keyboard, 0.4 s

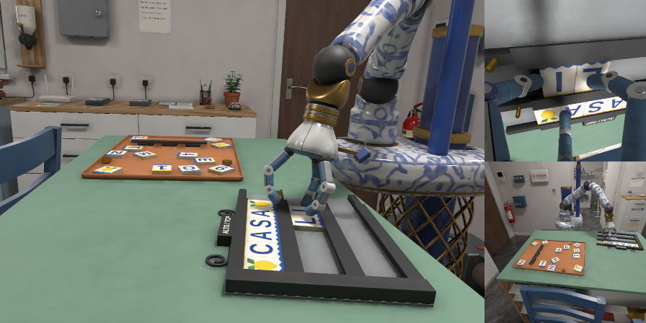R 108 232 632, -21 96 -19, -52 -27 -81, 61, tips 0 -39 140, 33 20 141, -33 19 140. Base. Camera 259, 1 24 97, 100 -4 0

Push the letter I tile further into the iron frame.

> r5 s1 x4 thumb 0 3 -1 index -3 -2 -1 middle 3 -2 -1
